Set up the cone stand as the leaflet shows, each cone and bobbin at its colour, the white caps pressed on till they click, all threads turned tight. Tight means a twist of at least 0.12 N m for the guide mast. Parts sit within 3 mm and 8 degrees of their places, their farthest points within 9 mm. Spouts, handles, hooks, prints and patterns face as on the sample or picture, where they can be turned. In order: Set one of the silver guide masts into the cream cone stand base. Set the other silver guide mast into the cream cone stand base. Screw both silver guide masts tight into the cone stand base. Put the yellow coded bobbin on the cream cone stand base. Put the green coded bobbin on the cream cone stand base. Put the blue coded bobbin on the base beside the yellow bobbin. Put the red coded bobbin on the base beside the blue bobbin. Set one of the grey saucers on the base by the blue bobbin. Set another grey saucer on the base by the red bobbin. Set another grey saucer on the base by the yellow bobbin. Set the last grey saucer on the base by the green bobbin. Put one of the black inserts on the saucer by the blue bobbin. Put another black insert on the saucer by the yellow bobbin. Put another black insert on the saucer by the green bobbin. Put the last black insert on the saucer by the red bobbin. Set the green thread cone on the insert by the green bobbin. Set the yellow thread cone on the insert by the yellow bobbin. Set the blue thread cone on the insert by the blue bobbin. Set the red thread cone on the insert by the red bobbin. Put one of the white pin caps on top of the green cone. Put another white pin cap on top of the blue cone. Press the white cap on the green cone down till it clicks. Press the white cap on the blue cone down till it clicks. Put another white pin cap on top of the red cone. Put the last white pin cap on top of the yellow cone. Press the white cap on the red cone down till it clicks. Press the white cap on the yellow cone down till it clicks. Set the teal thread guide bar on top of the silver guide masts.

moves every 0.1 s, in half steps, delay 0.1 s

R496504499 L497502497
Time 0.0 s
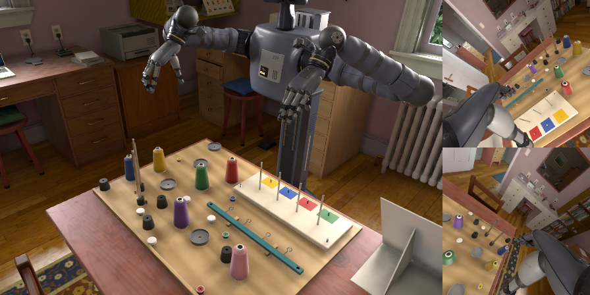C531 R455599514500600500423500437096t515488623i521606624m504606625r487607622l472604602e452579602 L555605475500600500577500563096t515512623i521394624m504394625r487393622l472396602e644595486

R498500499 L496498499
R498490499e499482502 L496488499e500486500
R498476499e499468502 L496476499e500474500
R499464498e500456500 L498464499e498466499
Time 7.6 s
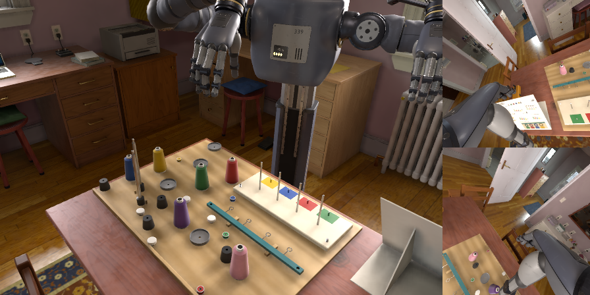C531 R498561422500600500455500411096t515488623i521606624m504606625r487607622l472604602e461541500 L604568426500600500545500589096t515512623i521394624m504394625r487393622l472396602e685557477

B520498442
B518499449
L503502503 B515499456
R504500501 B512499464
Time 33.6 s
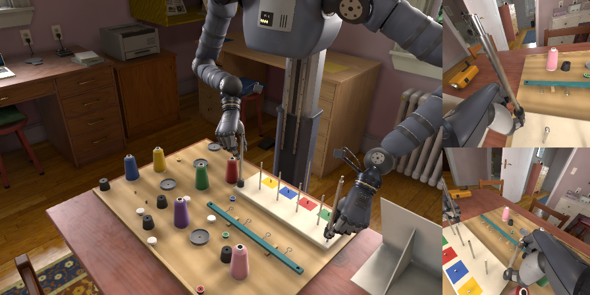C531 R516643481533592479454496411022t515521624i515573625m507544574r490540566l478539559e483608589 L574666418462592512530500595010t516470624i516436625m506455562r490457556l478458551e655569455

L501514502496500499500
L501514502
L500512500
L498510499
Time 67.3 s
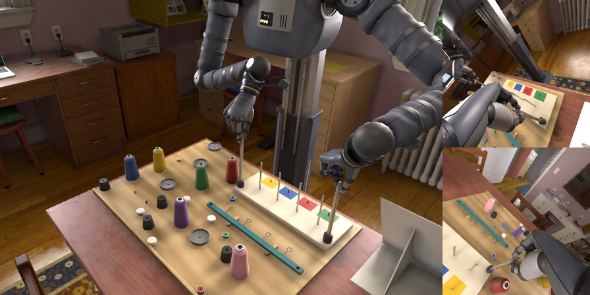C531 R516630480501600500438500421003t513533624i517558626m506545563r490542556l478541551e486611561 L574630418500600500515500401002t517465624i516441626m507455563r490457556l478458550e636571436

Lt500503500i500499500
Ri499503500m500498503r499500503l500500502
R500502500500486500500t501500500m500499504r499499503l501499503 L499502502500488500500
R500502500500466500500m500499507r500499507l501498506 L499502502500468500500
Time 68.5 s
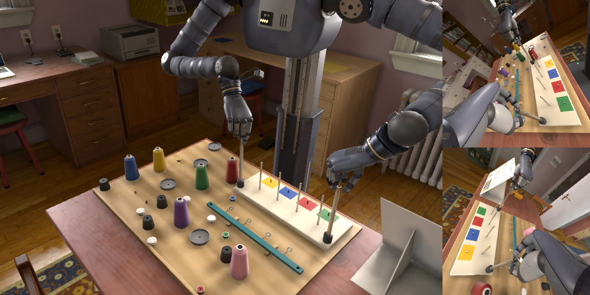C531 R517630480500600500538500408007t514531624i516562626m506543572r490540565l479540559e454595562 L574629418501600500593500464007t516469624i516439625m507455565r490458558l478459552e656552445

R500502500501420498500 L502502501500420500500m500500503l501502503e535536573
R500502500501414498500 L501502502500414500500t499500500m500500502r500500502l501501503e525576597
R500500500500410500500 L500502500500410500500m500501503r500500502e506606612
R501500498500408500500e495468432 L499502498498408499500l500500502
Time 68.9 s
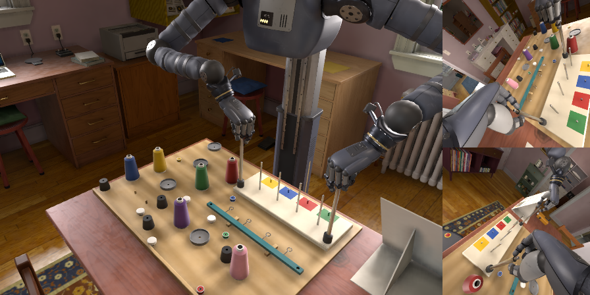C531 R516630480500600501583501444007t514531624i516562626m507543574r490540566l478539560e445583552 L574630418500600501598500520007t516469624i515438625m507457570r490459562l479462556e662561461

R501502498501404498500 L500504500498404499500m499500502r499500502
R500502500501400498500 L498504499500400500500m499499502l500500501
R500500500501400498500 L498502499501398498500r500500502l500499501
R500502500500400500500 L498502499501398498500
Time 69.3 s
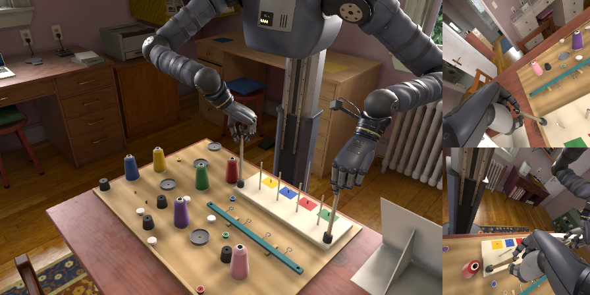C531 R517630480500600500599500511007t514531624i516562626m507543574r490540566l478539560e446577536 L574630418499600500561500579006t515469624i515438625m506458573r490459564l479462558e655585483

R501502498500398500500 L496504501501400498500m500499501
R501502498500402500500t500504500i500495500 L496504501501404498500t500496500i500503500r500501501
R500502500502420501500t500505500 L495502503501420498500t500495500i500504500
R500502500499442502500i500494500e528478456 L495502503501442498500t500499500i500504500
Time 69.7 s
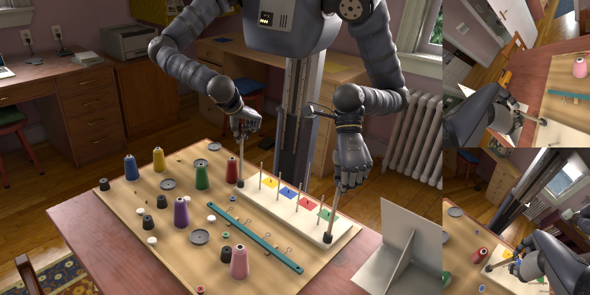C531 R517629480500600500566500575005t515532624i516561626m507543574r490540566l478539560e455573519 L574629417499600500492500600006t515468624i516438625m506457574r490459566l478461559e630606494

R500504500499468502500t500505500i500499500 L496504501502468499500t501501500i501505500
R498504499500492500500 L496504501502492501500i501505500
R498504499500522500500t501501500i501495499 L496504501500522500500i501505500
R500504500500550500500t501504498i502490497m500500499r500500499l500500499 L498504501501550498500t500497499i500502499
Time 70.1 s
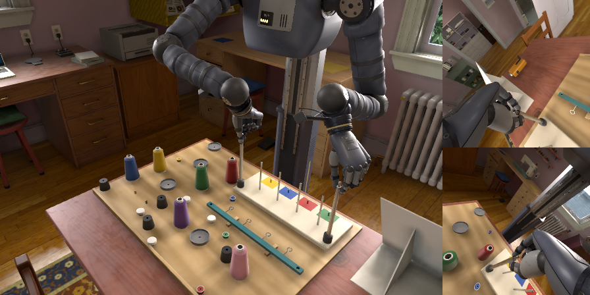C531 R517630480500600500543500590000t514537625i515560626m506543574r490540566l478539560e459571514 L574629418499600500465500594004t515468625i516443626m506456574r490460566l478461559e619610495

R499504502500580500500t501508497i502486496m500500497r500500497l501500497 L498504501501580498500t501492498i501505498m500500499r500500499
R498504499500602500500t502511496i502486495 L498502501500602500500t501488497i502509496m500500497r500500497l501500497
R498502499500612500500m500500497r500500497l501501497e446518590 L499502502500612500500t501488497i502511496
R498502499500614500500m500500497r500500497l501501497 L499502502502614501500t500489497m500500497r500500497
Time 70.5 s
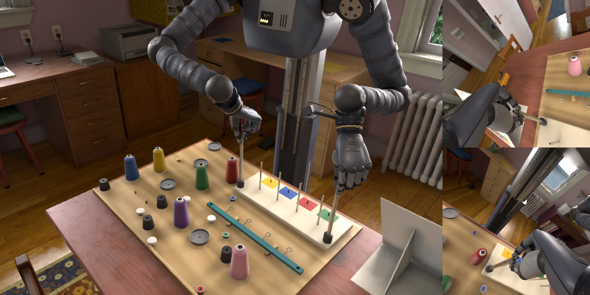C531 R517630480500600501583500556000t514536624i516557626m507543572r490540564l479539557e452575525 L574630418501600500518500598001t516466624i517445625m506456573r490460565l479461558e638601492

R498502499498610499500m500500497r500500497 L500502500501610502500i501512496m500500497r500500497l501500498
R498502499498606499500i502488496m500500497r500500497l500500498 L500502500501604502500i501511496m500500497r500500497l501500498
R499502502498600499500 L500502500502598501500m500500497r500500497l500500498
R502502501499594498500m500500497r500501497l500500498e514548579 L501502498502594501500m500500497r500500497l500500498e510386390
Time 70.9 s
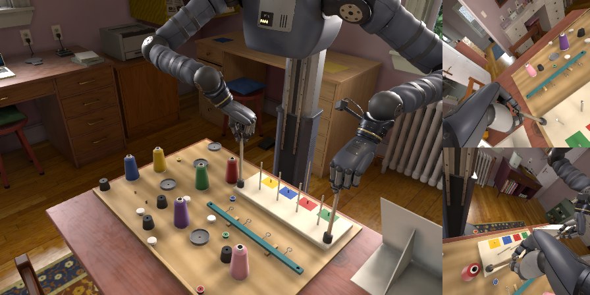C531 R516630480499600501598501479000t514536624i516557626m507544568r490540560l479540554e444579543 L573630418501600500583499555000t516465624i516444626m506456569r490460561l479461555e661574473

R502502501499592498500 L501502498499592502500
R501502502500594500500t504511496i502489496m500500497l500501498e546562564 L501502498499592502500m500500497r500499498l500499498e474462427
R502502501499596502500m500500497r499501499 L501502496500594500500
R502502501500594500500 L501500496502594501500t499490497m500500497r500499498e454526451
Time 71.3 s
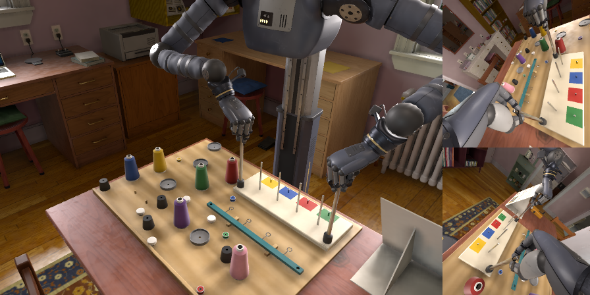C531 R516630480500600501563500422000t513536624i516556626m507544565r491541557l479540552e449589558 L573630418501600500600499490000t516465624i516444625m506456566r490460558l479460553e660557453

R502502501498592499500 L501500496502592501500
R504502499498596501500m500501499r500501499l500501499 L501502496502596501500m500499498r499499499l500499499
R504502499499606502500 L501502496500604500500
R504500499500602500500 L501500496500600500500
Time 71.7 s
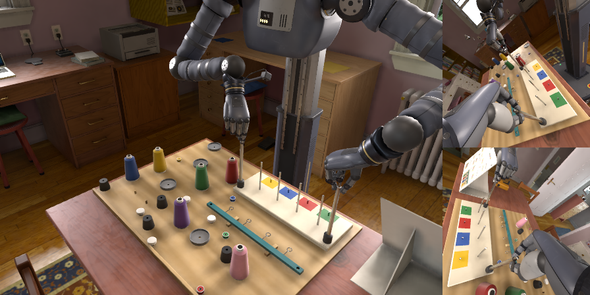C531 R516630480500600500499500400000t513535624i516556625m507544563r490542557l478541551e466603565 L573630418500600500571500429000t516465624i516444626m506456563r490459557l479459552e649565444

R504500499500582500500e595534476 L501500496500582500500i502512496r500498499
R505500497500556500500t503507498i501495498 L499500496500556500500t499495499i501507498r500499500
R505500497499528502500t500501500i500499500 L499500496501530498500t500499500i500501500r500501500
R505500497499510502500t501499500i500501500 Lt500502500i500499500
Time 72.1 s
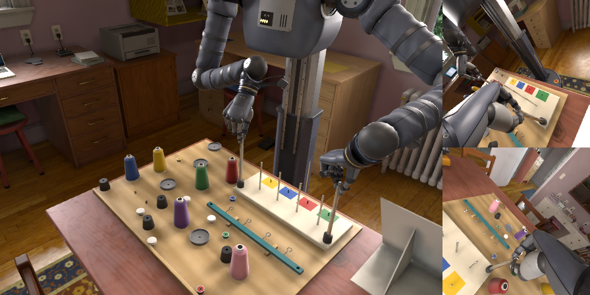C531 R516630480501600500442501418000t513535624i516556625m507545563r490542556l478542551e486611562 L574630418500600500519500402001t516465624i516443626m506455563r490458556l478459551e637572437

Rt501497500i500502500 Lt500503500i500498500
R502502499t501496500i499503500 Lt500504500i500498499
Ri500503500 Li500498499
Rt501499500i500504500m500500502r500499502l500499501
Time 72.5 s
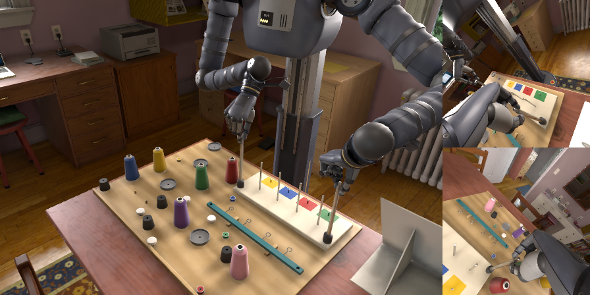C531 R517630480500600500439500421005t513532624i516559626m507545563r490542556l478542551e488611561 L574630418500600500515500401006t516468624i516440626m506455563r490459556l478459551e636572437

R500502500500498500500i500503500m500497504r500497503l501498505 L499502502500498500500
R500502500500482500500i499502500m500499507r500499506l500499504 L500502500500482500500
R500502500500460500500t501500501m500500504r500499504l501498504 L500502500500460500500i500498500m500500502r500500502l500501501
R498502499500434500500m500500503r500500503l501499504e418474515 L500502500500434500500t499500500m500503504r500501503l501503503
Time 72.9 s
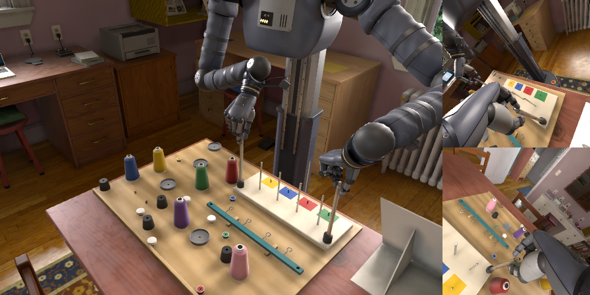C531 R517630480500600500443500418007t514531624i516562626m507543567r490540560l478540554e486611562 L573630418500600500520500402008t516469625i516439625m506455563r490459556l478459551e637572437

R499502502501412498500t501500500m499500502r500500502l501499504 L499502502500412500500i499499500m500503504r500501503
R499502502501404498500r500500502 L499502502498404499500m500502504r500500506l500501504
R499500502499402498500m500500502r500500502 L500502500498404501500m500499506r500500505l500500503e568442537
R500500500499404498500m500500502r500500502 L498502499499406502500m500498505e560464549
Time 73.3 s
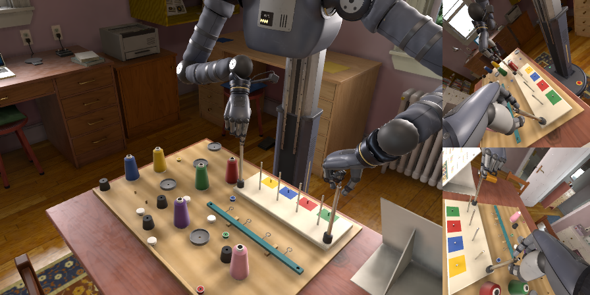C531 R517630480500600501498501400007t515531624i515563626m506543570r490540564l479539559e467604564 L574630418501600500571499429007t515470625i515437625m506458567r490460561l479461555e649564443

R498502499501408498500m500500502r500500502 L500502500499408502500m500499504r500500502l501500502e551488561
R498502499501408498500m500500502 L500502500500406500500m500500502r500500502
R498502499501406498500m500500502 L500502500500406500500m500500502l501500502e532534583
R498500499501404498500m500501502 L499502502500406500500e517568597
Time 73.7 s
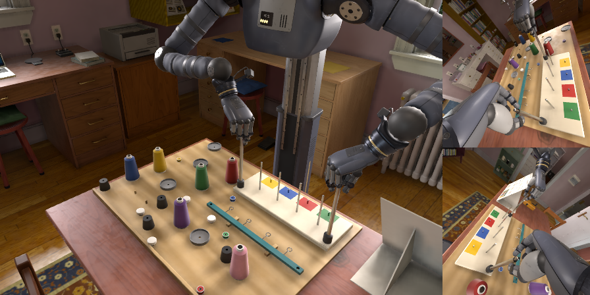C531 R517630480499600501563501422007t515531624i515563626m506543572r490540566l479539559e449590558 L574630418501600500600499491008t515470625i515437625m506457572r490460565l479461558e659560455

R501500498501404498500 L500502500500404500500l500500501
R501502498501402498500 L500502500500402500500m500500501e473600603
R501502498501400498500e515478421 L500504500498400499500
R500500500501400498500 L498504499498400499500
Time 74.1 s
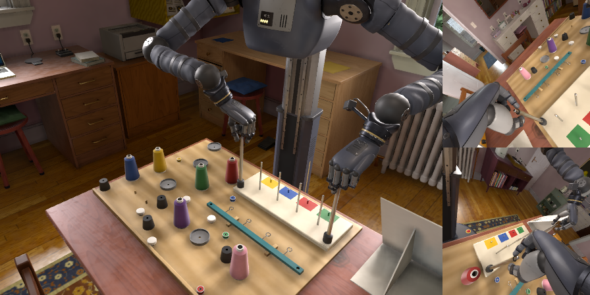C531 R516630480499600500598501481007t515531624i515563626m506544574r490540566l479539559e444579543 L574630418500600501582500558008t515469625i515437625m507457574r490460566l479461559e659577476

R500500500500400500500 L498504501500400500500
R501502498500398500500 L498504501501398498500
R501504498500398500500 L496504501501398498500
R501502498500408500500t500505500i501494500 L496502501502408499500t500494500i501505500
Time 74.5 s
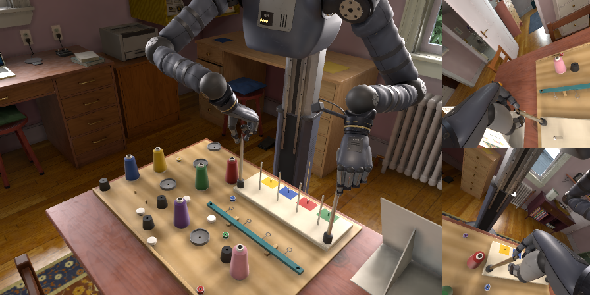C531 R517630480500600500585500553007t515531624i515563626m506544574r490540566l479539559e452575526 L574630418499600500521500598008t515469625i515437625m507457574r490460566l479461559e639600494

R500502500500430500500 L495502503502428499500
R500502500499454502500i501493500 L495504503501452498500t500497500i501505500e437524494
R500504500499476502500t500504500i500499499 L496504501501478498500t500500499i500505500e477508485
R500504500500502500500t500504500 L496504499502504499500i500505500e513496483
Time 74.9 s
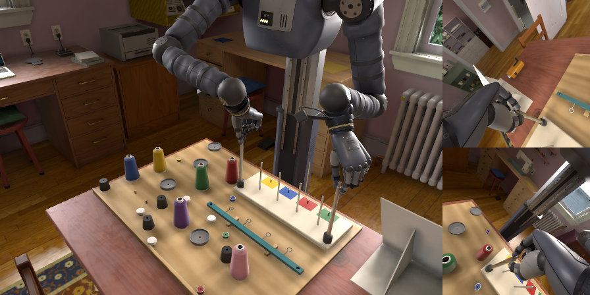C531 R517630480500600500546500589001t515535624i516559627m506544574r490540566l479539559e459572515 L574629418499600499467500594003t514467625i516442626m507457574r490460566l479461559e618610497

R498504499500532500500t500501500i500495499 L496504499502534501500t501496499i500502499e548482487
R498502499500564500500t501504499i502489498m500500499r500500499e465508540 L496504501500564500500t502490498i501504498m500500499r500499499
R499502502500590500500t501508497i502485496m500500497r500500497l500500498 L499504504500590500500t502485496i501508496m500500497r500500497l501499498
R500504500500606500500t502510496i503484494l501500497 L499502502500606500500i502510496
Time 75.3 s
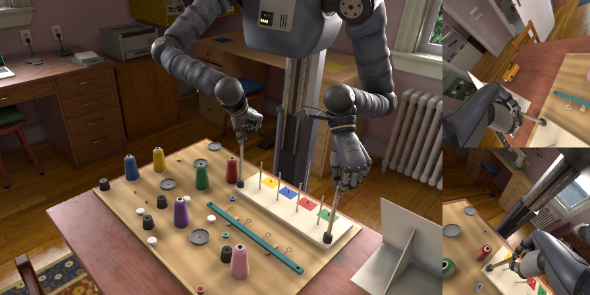C531 R517630480500600500563500578000t515536625i516559626m506544574r490540566l479539559e456573518 L574630417500600500488500599001t515467624i516444625m507457574r490460566l479461559e628606495

R498504499500614500500t502511496i502486495m500500497r500500497 L500502500500612500500m500500497r500500497l501499497
R496502499500614500500t503512496i502488496m500500497r500500497l501501497 L499502498502612501500t500489497i502511496m500500497r500500497
R498502499498608499500m500500497r500500497 L498502499501608502500m500500497r500500497l500500498
R498502499498602499500m500500497r500500497l500500498 L500502500501602502500m500500497r500500497l500500498
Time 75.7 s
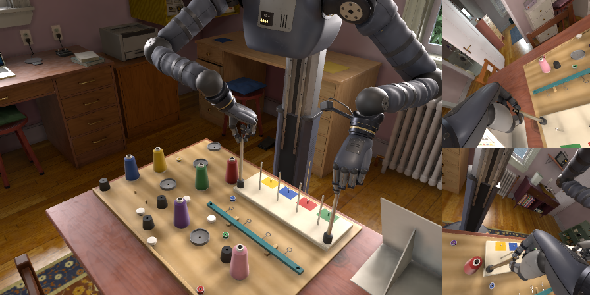C531 R517630480499600501600501509000t514536624i516556626m506544570r490540562l479539556e447578537 L574630418501600500563499578000t516464624i516443625m507457570r490460562l479460556e654585482

R500502500499596498500m500500497r500500497l500500498 L500502500499594502500
R500502500499590498500e518546572 L499502498500590500500m500500497r500499497l500499498e501400398
R500502500498590499500m500500497r500501498l500501498 L499502496500590500500
R501502502500592500500e551564559 L501502498501592502500m500500497l500499498
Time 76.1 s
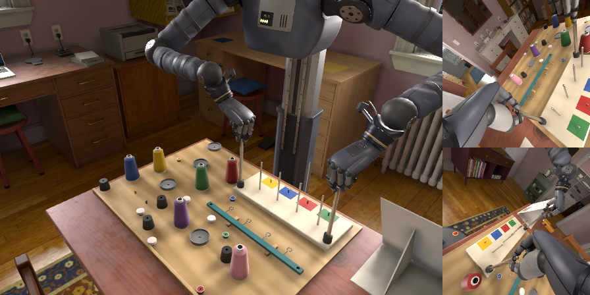C531 R516630480500600501582500442000t514536624i516556626m506544567r490540559l479539553e446585553 L573630418501600500598499518000t515464624i516443625m507456567r490460559l479460553e662559459

R502502501500594500500m500500497l500501499 L501502498501592502500m500500497r499499498
R502502499499590502500t504512497m500501498r499501499l500501499 L501502496501590502500
R502502501499586502500 L501502496500586500500
R502502501499590502500 L499502498500592500500t499489496m500499499r500498499l500499499
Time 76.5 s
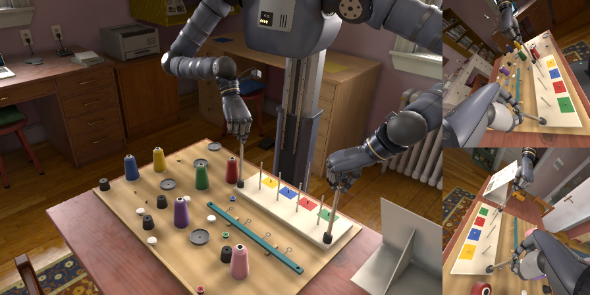C531 R516630480501600501528500404000t513535624i516556626m507545564r490541557l479541552e458598564 L574630418500600500589500454000t516464624i516443625m507456563r490459556l478459552e654558446

R502502499499602502500t505512496m500500499r500502499l500501499 L499502498500602500500
R504502499500600500500e615548484 L499502498500598500500
R504502499500580500500 L499500498501580498500
R504502499499552502500t503506498i501494498 L499500498501554498500t500495498i501506498
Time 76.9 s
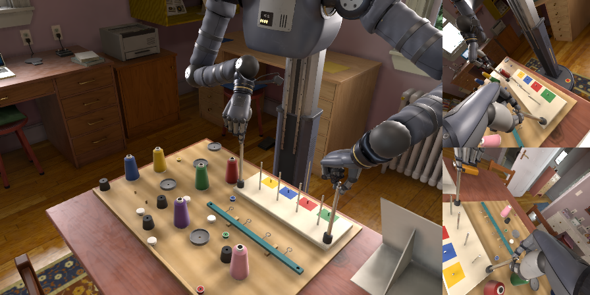C531 R516630480501600500460500408000t513535624i516556626m507545563r490543556l478542551e480610564 L574630418500600499539500408000t515464624i516443625m507455563r490457556l478458551e641569439

R505502497499526502500t500500501i500499500r500499500l500499501 L499502498500526500500t500501500i500501500
Rt500499500i500502500m500500501 L499502498500510500500t500502500i500499500
Rt501498500i500503500 Lt500503500i500498500
R502502499t501497500i499504500 Lt500503500i500497499
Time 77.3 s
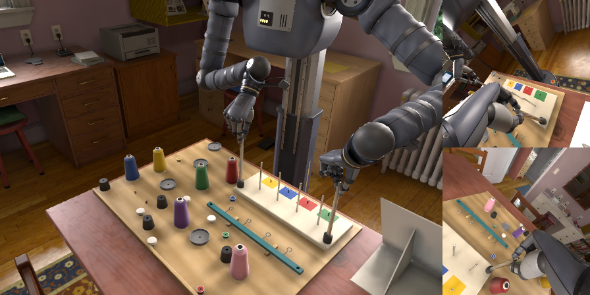C531 R516630480500600499439500421002t512533625i516557626m507545563r490542556l478541551e489612562 L574630418500600500515500401002t516465624i516441626m507455563r490457555l478458551e636571437

Rt501495500i499506500m500500502r500499502l501500501
Rt501498500m500498504r500497503l501500503
Ri500502499m500497505r500499506l500499503
Rm500499506l500498505
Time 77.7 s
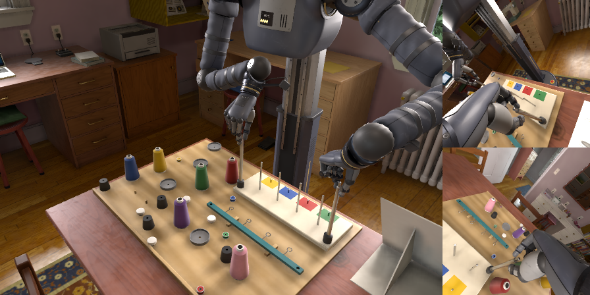C531 R517630480500600500439500421009t513530625i515563626m507545565r490540558l478541553e489612562 L573630418500600500514500401006t515468624i516438625m507455563r490457555l478458551e636572436

R500502500500486500500t501501500r500500503 L500500500500486500500t500501500m500500502r500502503l500501501
R500502500500464500500m500501504r500500502l501499504 L500502500500464500500i499499500m500501507r500503504l501502505
R500502500500438500500r500500502l501500502e425478513 L500502500500438500500m500501505r500501505l500502504
R499502502500416500500m499500502r500500502l501500502 L499502502500416500500r500501503l501502504
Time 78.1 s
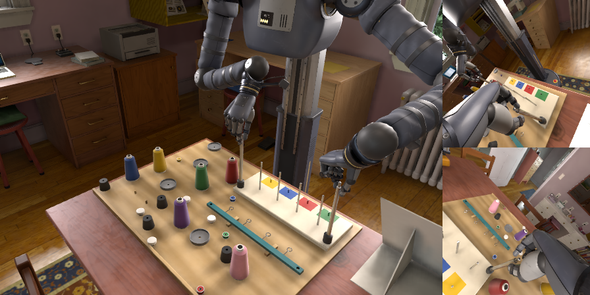C531 R517630480500600500449500414007t514531625i515563625m507543572r490540563l478539558e485611563 L574630417500600500526500403007t515469624i516438625m507456565r490459558l478459552e638570437

R499502502501406498500m499500502r500500502 L499500502500406500500m500500502r500500502l501502503
R499502502501406498500 L500502500499406502500r500500502l501501503
R500502500501410498500m500500501e402436485 L500502500499410502500r500500502
R500502500501414498500 L498502499499416502500m499500502r500500502e548454535
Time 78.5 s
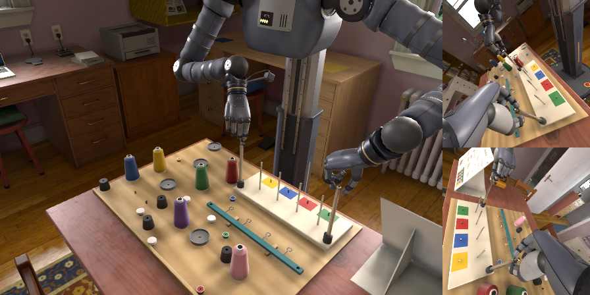C531 R517630480500600500511500401007t515531625i516563625m506543574r490540565l479539560e464602565 L574630418501600500579499439007t515469624i515437625m507457569r490459562l479462557e651561444

R498502499501418498500 L498502499500418500500r500500502l500500501e543480546
R498502499501416498500 L500504500500416500500m500500502r500500502l500500501e538496553
R498502499501414498500 L499502502499414502500m500500502r500500502e531540578
R500502500501412498500e472452441 L499502502499412502500m500500502l500499501e518594608
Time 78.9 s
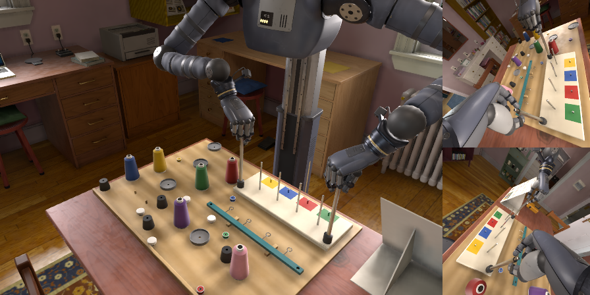C531 R517630480499600501567501426007t515531625i516563625m506543574r490540566l479539560e449589557 L573630418501600500600499497007t515469624i515437625m506457571r490459564l479462559e660555453

R500500500501410498500 L502502501500410500500m500500502e497614614
R500500500501406498500 L501502498501406498500m500500502
R500502500500402500500 L500504500501402498500e444622602
R500502500500400500500 L498504499500400500500
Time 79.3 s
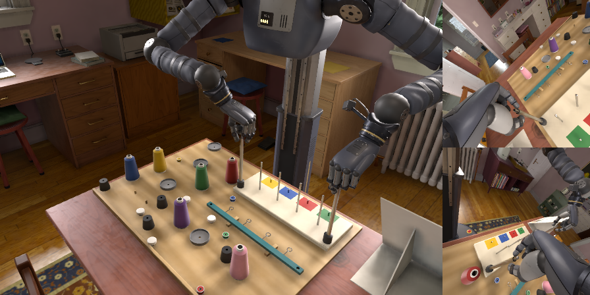C531 R517630480500600500599500483007t515531625i516563625m506543574r490540566l479539560e445580544 L574630418500600501581500559007t515469624i515437625m506457573r490459566l478461560e660576475

R500502500501400498500 L498504499500398500500
R501502498501398498500 L498502501501398498500
R501502498500398500500 L498502501501400498500
R501502498499410502500t500506499i500496500 L496504501501412498500t499496500i500503500
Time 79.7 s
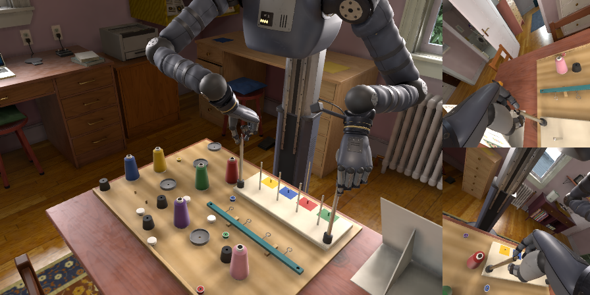C531 R517630480500600500584500555007t515531625i516563625m506543574r490540566l479539560e452576526 L574630418499600500519500598007t515469624i515437625m506457574r490459566l478461560e639600493

R500502500499432502500 L495504503501430498500
R500502500500456500500t500505500i500496500 L495504503501454498500t500501500i500503500
R499504502500478500500t500503500i499500500 L496504501502478499500i501503500
R500504500500506500500t500503500i500501500 L496506501502508499500i500503500
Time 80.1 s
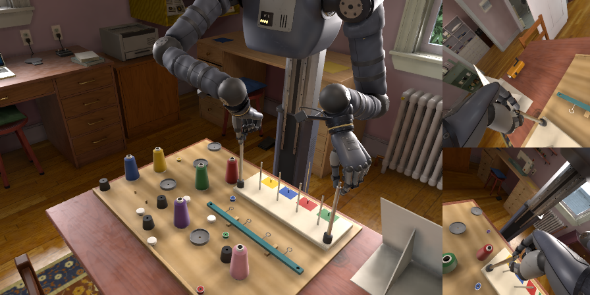C531 R517630480500600500545500589001t515536624i516560626m506543574r490540566l479539560e459573515 L574630418499600499467501594005t514468624i516440625m506457574r490459566l478461560e619610497

R498504499500536500500t501502499i501496499m500500499 L498504499501536498500i500503500e551480490
R500502500500566500500t501506498i501491497m500500497r500501498l500501498 L500502500500566500500i500503500
R501502502500592500500t501504498r500500497l500500497e455516566 L499502502500594500500i500504500
R499502502500608500500t501506498i501492498m500500497r500500497 L499502504500608500500
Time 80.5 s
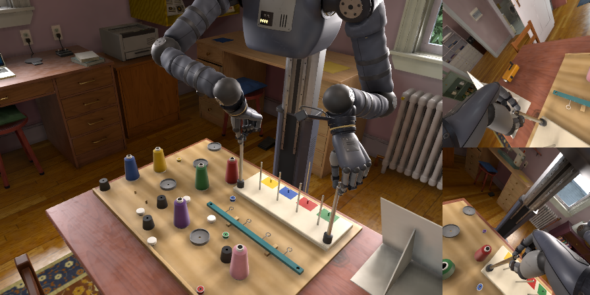C531 R517630480500600500564500577000t515537624i516559625m506543573r490540565l479539559e456574519 L574630417500600500489500599005t515469624i516443625m506457574r490459566l478461560e628606495

R498502499500612500500t501508498i501492498m500500497r500500497l501500497 L499502502500612500500i500502500
R498502499500612500500t502510497i501492497m500500497r500500497 L499502502502612501500t501495499i501504498m500500499
R500502500498608499500t503511497i502491497m500500497r500500497l501501498 L499502502501608502500t501491498i502508497m500500497r500500497l501500498
R500502500498602499500m500500497r500500497l500500498 L499502502501602502500t501489497i502511495e558362384
